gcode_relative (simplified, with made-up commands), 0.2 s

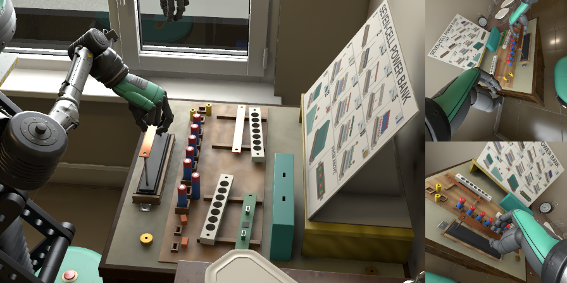R 386 28 923, 5 -2 -100, 100 -1 6, 16, tips 14 31 124, 24 62 125, 6 63 126, -10 43 56, -22 42 51. L 373 360 1022, 0 0 -100, -62 78 0, 13, tips 15 -33 124, 24 -61 126, 6 -61 125, -10 -41 66, -22 -39 59. Base. Camera 626 -1024 1714, -8 79 -61, 99 11 0

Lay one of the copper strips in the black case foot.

T1 G91 G1 X0.0 Y0.0 Z-3.1 A0.0 B0.0 C0.0 S1.2
T2 G91 G1 X0.0 Y0.0 Z0.0 A0.0 B0.0 C0.0 S13.3
